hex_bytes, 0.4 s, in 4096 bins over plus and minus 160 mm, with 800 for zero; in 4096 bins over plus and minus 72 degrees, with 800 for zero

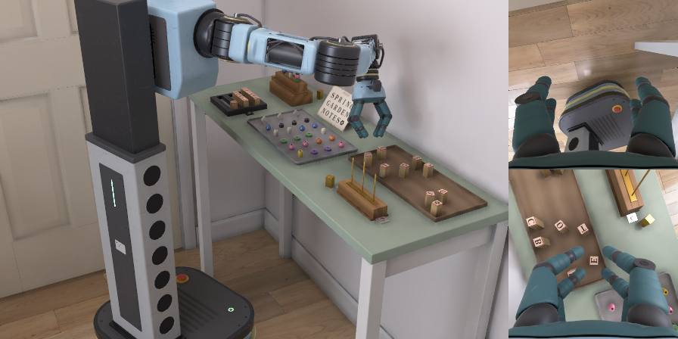R 296 706 1527, 5 89 -45, -99 -1 -14, 24, tips 19 -20 131, 19 20 131, -19 20 131, -19 -20 131. L -451 1162 1970, 0 100 0, 96 0 30, 112, tips 19 66 131, 19 -66 131, -19 -66 131, -19 66 131. Base. Camera 1626, -1 47 88, 100 1 0

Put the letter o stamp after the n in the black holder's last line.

AC05B0A819607FB573C998008008008008008008008008008008008007FB8017FC800800800000800800800800800800800800800800800800800800800
